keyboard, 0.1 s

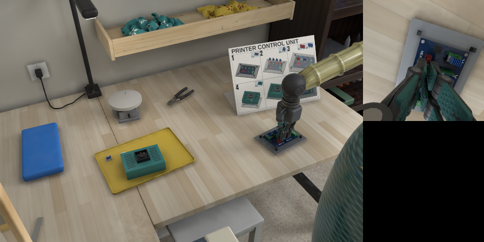R 377 910 1048, -1 100 0, -53 0 85, 4. Camera 958, -2 62 78, 100 4 0

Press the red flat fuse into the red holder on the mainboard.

> x4
